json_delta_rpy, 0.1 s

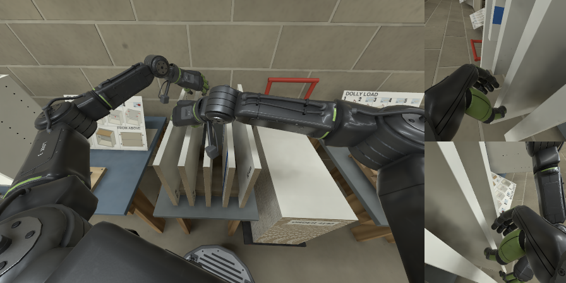R 438 242 319, 66 22 -72, -31 95 0, 40, tips 15 19 124, 21 74 125, 4 74 126, -12 74 122, -27 76 109. L 655 316 318, 66 20 -73, -30 95 -1, 40, tips 15 -19 124, 21 -75 125, 4 -74 125, -12 -75 122, -27 -76 109. Base. Head 21 46. Camera 99 31 633, 65 24 -72, 35 -94 0

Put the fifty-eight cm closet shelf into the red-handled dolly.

{"right": {"position": {"x": 0.4, "y": 0.0, "z": -9.6}, "grip": 0.18, "thumb": {"thumb_x": 0.0, "thumb_y": -1.2, "thumb_z": 0.9}, "middle": {"middle_x": 0.0, "middle_y": -1.0, "middle_z": 0.4}}, "left": {"position": {"x": 0.4, "y": 0.0, "z": -9.8}, "grip": 0.18, "middle": {"middle_x": 0.0, "middle_y": 1.1, "middle_z": 0.4}}}
